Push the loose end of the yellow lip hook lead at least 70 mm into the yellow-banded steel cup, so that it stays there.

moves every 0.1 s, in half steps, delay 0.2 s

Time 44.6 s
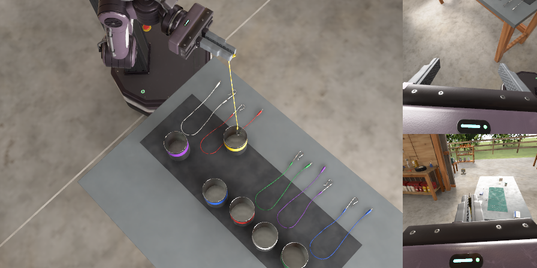C568 R499716385585513448448500415005e416775427 L518792563523568430403522490110e464772670

hold
hold
hold
hold
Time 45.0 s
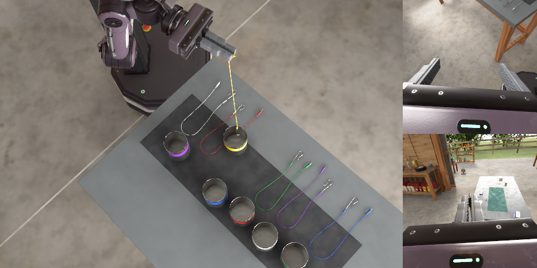C568 R499716385585513448448500415005e416775427 L518792563523568430403522490110e464772670

hold
hold
hold
hold
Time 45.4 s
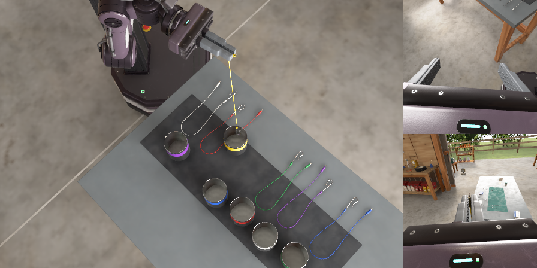C568 R499716385585513448448500415005e416775427 L518792563523568430403522490110e464772670

hold
hold
R488532512
R478568520502500502500e460558498
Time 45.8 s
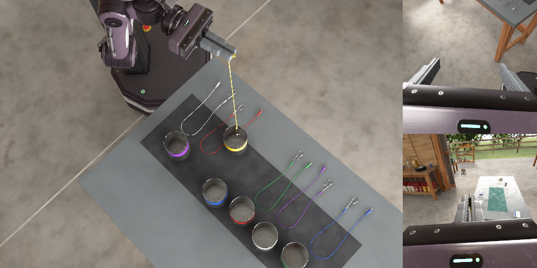C568 R499716385585513448448500415005e416775427 L518792563523568430403522490110e464772670

R472584522504500504500e446566504
R470586522e434558512
R480580516502498504500e430548516
R498572504502498504500e444534516
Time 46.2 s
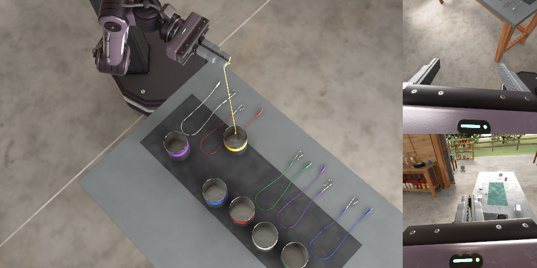C568 R494733389584515448447500415005e405789428 L518792563523568430403522490110e464772670

R530548476502500504500
R560524454502500504500
R570518446502500504500
R562520450502500504500
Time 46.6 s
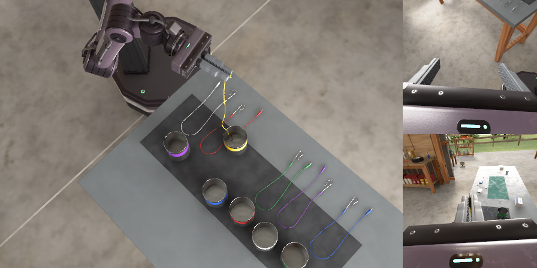C568 R500745384584519449448500415005e399791430 L518792563523568430403523490110e464772670

R538526468502500504500
R512534490504500506500
R478540518504500506500
R452546540504500508500e468534512
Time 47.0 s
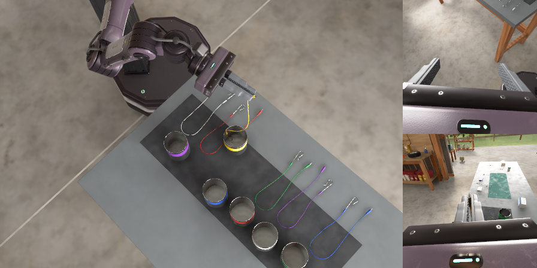C568 R510752377583524449448500415005e402788429 L518792563523568430403522490110e464772670

R440552548506500510500e468538514
R444556546508500512500
R462568532510500516500
R484576514512500520500
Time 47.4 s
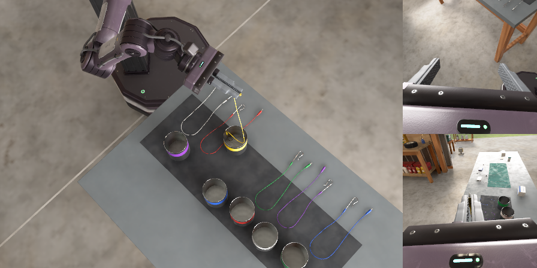C568 R498763386581531450448500415005e394796432 L518792563523568430403522490110e464772670

R504588498514500522500e490478500
R516594490516500524500e496478496
R520598486514498524500e512478492
R518598486514500526500e518480490
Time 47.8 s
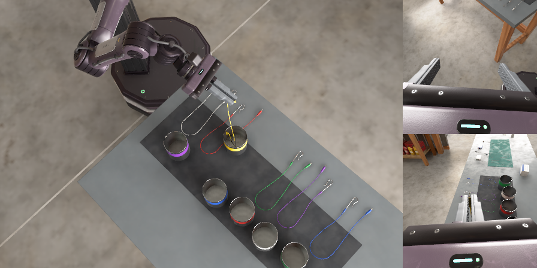C568 R499783386574549455448500415005e391793432 L518792563523568430403522490110e464772670

R506596494516500528500
R494590504518500530500e524462488
R488586508520500532500e522456488
R488586508520500532500e530458488
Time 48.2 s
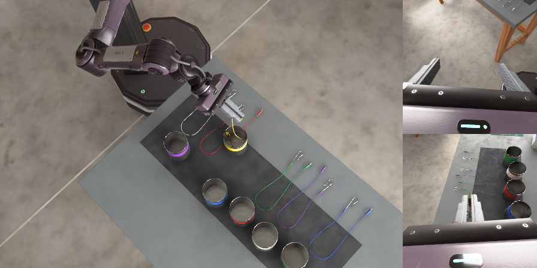C568 R501805384562569462448500414005e394787430 L518792563523568430403522490110e464772670

R490588508520500532500e540466488
R488590508518500532500
R488588508518500532500
R488588508518500532500
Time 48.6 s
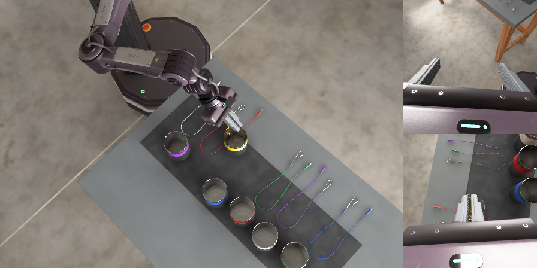C568 R499825385542587474448500414005e403780428 L518792563523568430403523490110e464772670

R492584506518500530500
R496580504516500524500
R498572502508500514500
R498564502
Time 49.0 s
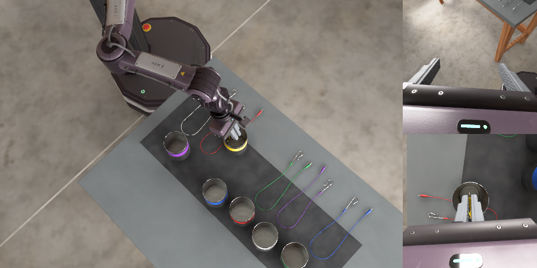C568 R498845386521597487448500414005e417779427 L518792563523568430403522490110e464772670

R496552502
R496540502
R498530502
R500522504500500500500
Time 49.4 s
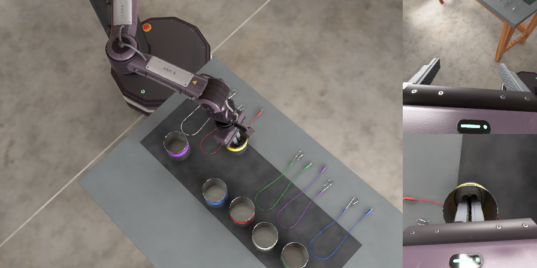C568 R497858386519597488449500414005e419779427 L518792563523568430403523490110e464772670

R500510502
hold
hold
R496496502500500500511
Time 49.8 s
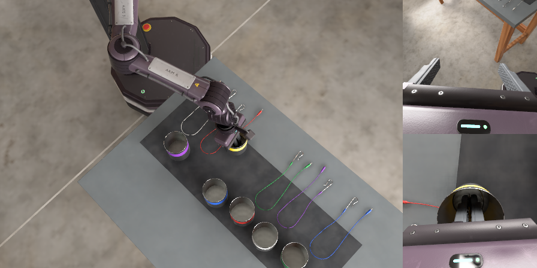C568 R498861386519597488449500414005e420780427 L518792563523568430403522490110e464772670

hold
hold
hold
R498494502
R498470502
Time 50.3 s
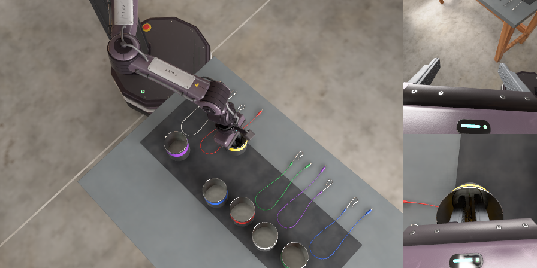C568 R498861386519597488449500414016e420780427 L518792563523568430403522490110e464772670

R498444502500502498500
R498424504496502492500
R496412504492500486504
R492404504486500480500e442502500
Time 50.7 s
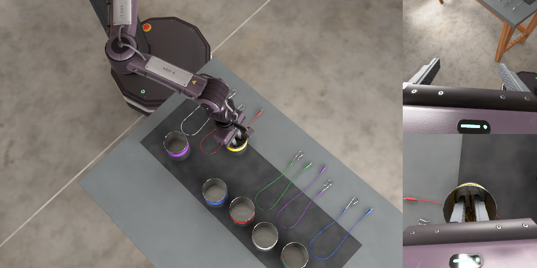C568 R498851386522597487448500415016e416779427 L518792563523568430403522490110e464772670

R488402508482500474529e424510506
R480404512482500470500e416514512 Le504502498
R476412516482500468540e418514518
R478428516482500470539e420518524
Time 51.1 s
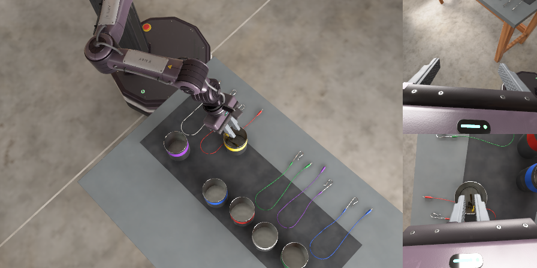C568 R495829387539589475448499415031e400780429 L518792563523568430403522490110e464773670

R480446514484498474500e434522524
R488470510492498484500
hold
hold
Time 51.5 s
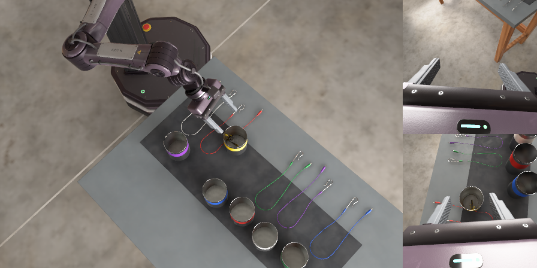C568 R491818390555577466448500415070e385784433 L517792563523568430403522490110e464772670

hold
R498498502
hold
hold
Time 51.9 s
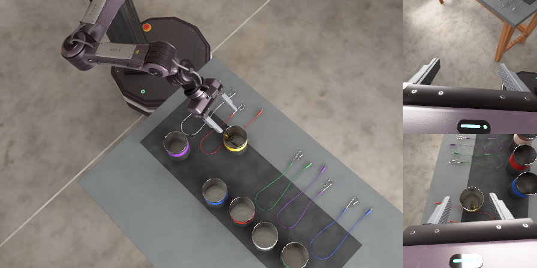C568 R491818390555577467448500414070e385784433 L518792563523568430403522490110e464772670

hold
hold
hold
hold
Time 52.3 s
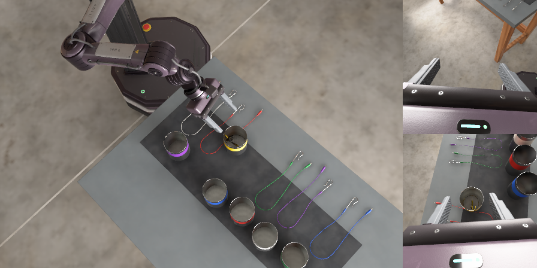C568 R491818390555577467448500414070e385784433 L518792563523568430403522490110e464772670

hold
hold
hold
hold
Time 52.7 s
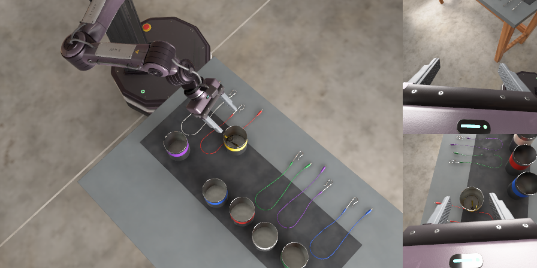C568 R491818390555577467448500414070e385784433 L518792563523568430403522490110e464772670

hold
hold
hold
hold
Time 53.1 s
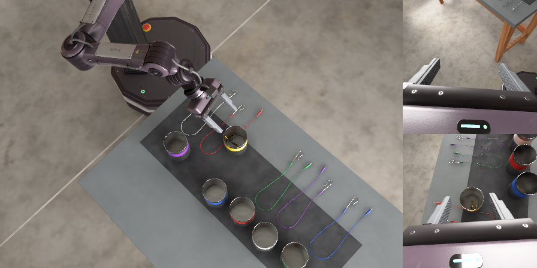C568 R491818390555577467448500414070e385784433 L518792563523568430403522490110e464772670

hold
hold
hold
hold
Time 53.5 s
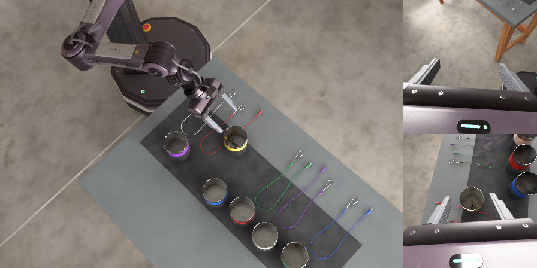C568 R491818390555577467448500414070e385784433 L518792563523568430403522490110e464772670

hold
hold
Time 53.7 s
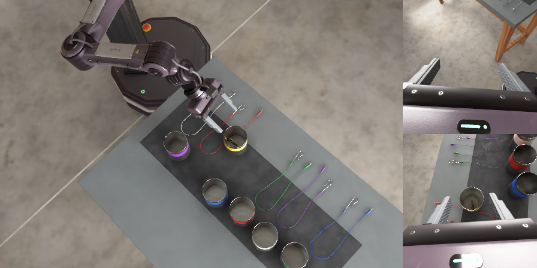C568 R491818390555577467448500414070e385784433 L518792563523568430403522490110e464772670

hold
hold
hold
hold
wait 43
done
